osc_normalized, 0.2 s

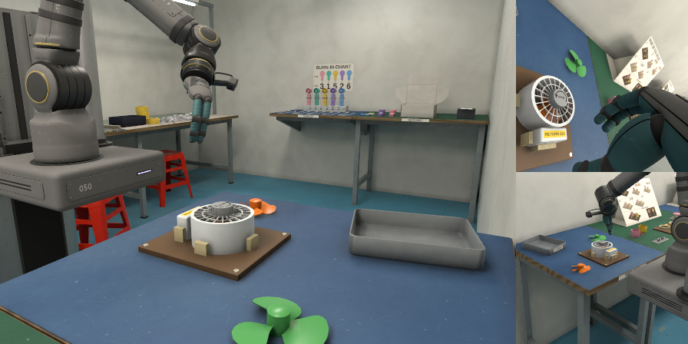R 407 33 973, -7 -25 -97, 69 -71 13, 46, tips 13 10 105, 20 68 105, 5 69 105. Base. Camera 853 -492 1064, -50 84 -23, 86 51 -1

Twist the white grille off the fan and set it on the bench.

[0.111, -0.092, -0.009, 0.157, -0.232, -0.308, -0.15, 0.000, 0.000, 0.000, 0.000, 0.000, 0.000, 0.000, 0.000, 0.000, 0.000, 0.000, 0.000]
